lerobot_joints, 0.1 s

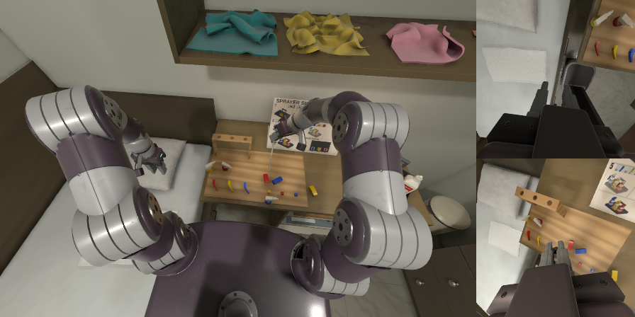R joints -1 12 47 74 40 40 -60, 519 -87 322, 22 42 -88, 54 -80 -25, 11. L joints 32 0 46 100 0 35 -32, 330 360 286, -1 -1 -100, 0 -100 1, 30. Torso joints 825. Base. Camera 12 9 909, 55 6 -84, 11 -99 0
{"right_j1.pos": -1.0, "right_j2.pos": 11.8, "right_j3.pos": 47.1, "right_j4.pos": 73.7, "right_j5.pos": 40.2, "right_j6.pos": 40.5, "right_j7.pos": -59.6, "right_grip.pos": 11, "left_j1.pos": 32.3, "left_j2.pos": 0.0, "left_j3.pos": 45.8, "left_j4.pos": 99.6, "left_j5.pos": -0.1, "left_j6.pos": 35.3, "left_j7.pos": -32.5, "left_grip.pos": 32, "t1.pos": 825.5, "forward.pos": 0.0, "left.pos": 0.0, "turn_left.pos": 0.0}

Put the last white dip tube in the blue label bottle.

{"right_j1.pos": 5.4, "right_j2.pos": 10.9, "right_j3.pos": 47.1, "right_j4.pos": 75.2, "right_j5.pos": 39.1, "right_j6.pos": 41.0, "right_j7.pos": -58.5, "right_grip.pos": 0, "left_j1.pos": 32.3, "left_j2.pos": 0.0, "left_j3.pos": 45.8, "left_j4.pos": 99.6, "left_j5.pos": -0.2, "left_j6.pos": 35.2, "left_j7.pos": -32.3, "left_grip.pos": 32, "t1.pos": 825.5, "forward.pos": 0.0, "left.pos": 0.1, "turn_left.pos": 0.0}
